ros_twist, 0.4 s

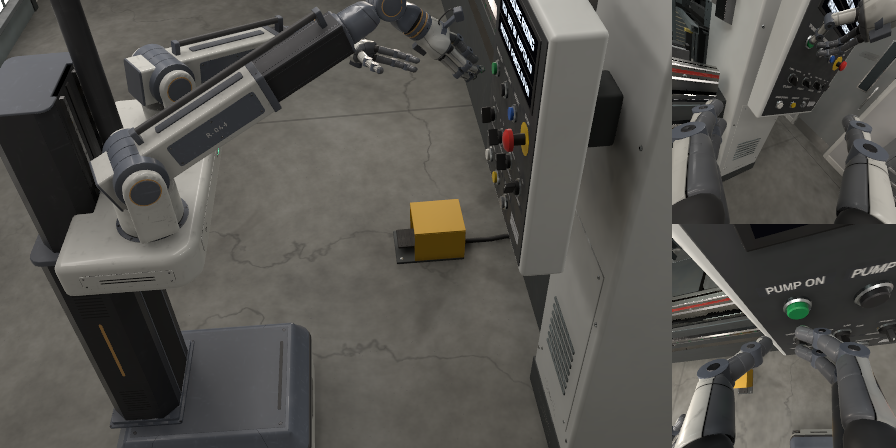R 738 60 1217, 74 7 -67, -4 -99 -15, 24, tips 0 -21 145, 12 20 146, -12 20 147. L 590 258 1110, 73 -68 -7, -62 -69 37, 126, tips 0 75 145, 12 -74 147, -12 -74 147. Camera 479 -1275 2023, -4 73 -68, 100 -3 -8

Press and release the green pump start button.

right_twist: {linear: {x: -0.013, y: 0.000, z: 0.002}, angular: {x: 0.00, y: 0.00, z: 0.00}}
right_gripper: {position: 0.025}
right_thumb: {thumb_x: 0.000, thumb_y: 0.000, thumb_z: 0.000}
right_index: {index_x: 0.000, index_y: 0.000, index_z: 0.000}
right_middle: {middle_x: 0.000, middle_y: 0.000, middle_z: 0.000}
left_twist: {linear: {x: 0.000, y: 0.000, z: 0.000}, angular: {x: 0.00, y: 0.00, z: 0.00}}
left_gripper: {position: 0.126}
left_thumb: {thumb_x: 0.000, thumb_y: 0.000, thumb_z: 0.000}
left_index: {index_x: 0.000, index_y: 0.000, index_z: 0.000}
left_middle: {middle_x: 0.000, middle_y: 0.000, middle_z: 0.000}
